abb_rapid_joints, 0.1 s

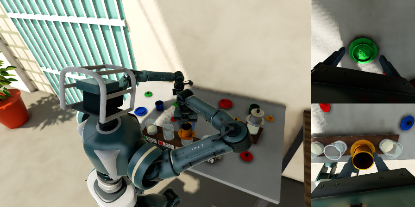R joints 120 39 -107 121 -69 81 47, 357 -124 175, 1 -1 -100, 50 -86 1, 57. L joints 93 16 -111 55 -75 76 0, 597 136 35, -1 0 -100, -60 -80 0, 103. Torso joints 327. Base. Camera -143 -558 964, 45 59 -67, 72 -69 -13
T_ROB_R: MoveAbsJ [120.2,38.9,-107.0,121.3,-69.0,81.0,47.1], vmax, fine, tool0;
T_ROB_R: g_MoveTo 56.8;
T_ROB_L: MoveAbsJ [93.3,15.9,-110.9,55.3,-75.4,75.8,-0.2], vmax, fine, tool0;
T_ROB_L: g_MoveTo 102.5;
Set_torso [326.9];
Set_base [0.0,0.0,0.0];

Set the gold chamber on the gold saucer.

T_ROB_R: MoveAbsJ [119.9,39.0,-107.2,121.5,-69.5,80.7,47.2], vmax, fine, tool0;
T_ROB_R: g_MoveTo 50.9;
T_ROB_L: MoveAbsJ [91.9,15.7,-111.3,54.8,-76.0,74.5,-0.1], vmax, fine, tool0;
Set_base [-0.2,-0.1,0.0];
